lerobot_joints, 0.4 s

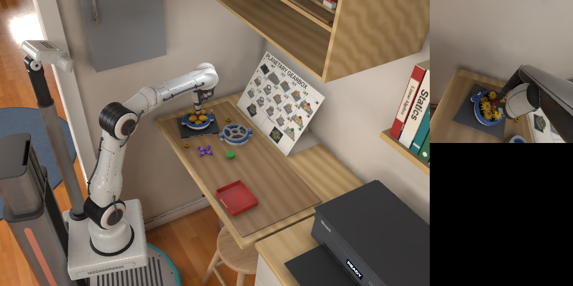R joints -34 14 85 14 70 -80, 494 443 111, 0 2 -100, 10 99 2, 0, tips 21 51 177, 23 78 178, 9 64 89, -15 61 80, -31 60 72. Torso joints 269. Base. Camera 215 -1037 1245, 18 73 -67, 97 -23 1
{"j1.pos": -34.4, "j2.pos": 13.9, "j3.pos": 84.7, "j4.pos": 14.2, "j5.pos": 69.7, "j6.pos": -80.5, "grip.pos": 0, "thumb_x.pos": 21.2, "thumb_y.pos": 51.2, "thumb_z.pos": 176.6, "index_x.pos": 22.8, "index_y.pos": 78.5, "index_z.pos": 178.5, "middle_x.pos": 9.1, "middle_y.pos": 64.5, "middle_z.pos": 89.2, "ring_x.pos": -14.7, "ring_y.pos": 60.7, "ring_z.pos": 79.6, "little_x.pos": -31.3, "little_y.pos": 59.5, "little_z.pos": 71.9, "t1.pos": 268.8, "forward.pos": 0.0, "left.pos": 0.0, "turn_left.pos": 0.0}

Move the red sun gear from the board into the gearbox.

{"j1.pos": -34.2, "j2.pos": 14.6, "j3.pos": 84.6, "j4.pos": 14.6, "j5.pos": 70.0, "j6.pos": -81.8, "grip.pos": 0, "thumb_x.pos": 21.5, "thumb_y.pos": 58.7, "thumb_z.pos": 174.3, "index_x.pos": 24.2, "index_y.pos": 72.1, "index_z.pos": 176.2, "middle_x.pos": 9.1, "middle_y.pos": 64.4, "middle_z.pos": 88.9, "ring_x.pos": -15.0, "ring_y.pos": 61.1, "ring_z.pos": 79.3, "little_x.pos": -30.6, "little_y.pos": 59.5, "little_z.pos": 71.7, "t1.pos": 268.8, "forward.pos": 0.0, "left.pos": 0.1, "turn_left.pos": 0.0}
